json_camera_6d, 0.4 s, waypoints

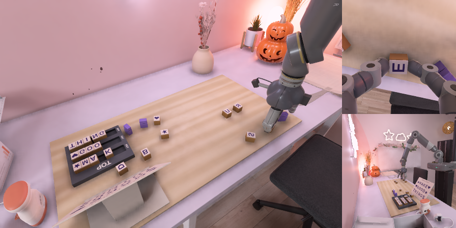R 361 33 644, 8 72 68, 69 -54 49, 24, tips 0 -26 176, 30 109 169, 0 22 178, -30 111 168. Base. Camera 510, -5 -75 -66
{"arm": {"position": [0.361, 0.033, 0.644], "rotation": [-0.722, -0.432, 0.541, 0.688, -0.537, 0.489], "gripper": 0.024, "thumb": [0.000, -0.026, 0.176], "index": [0.030, 0.109, 0.169], "middle": [0.000, 0.022, 0.178], "ring": [-0.030, 0.111, 0.168]}, "base": [0.000, 0.000, 0.000]}

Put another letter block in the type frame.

{"arm": {"position": [0.356, 0.016, 0.628], "rotation": [-0.731, -0.425, 0.534, 0.678, -0.542, 0.496], "gripper": 0.010, "thumb": [0.000, -0.023, 0.176], "index": [0.030, 0.109, 0.169], "middle": [0.000, 0.017, 0.176], "ring": [-0.030, 0.116, 0.164]}, "base": [0.000, 0.000, 0.000]}
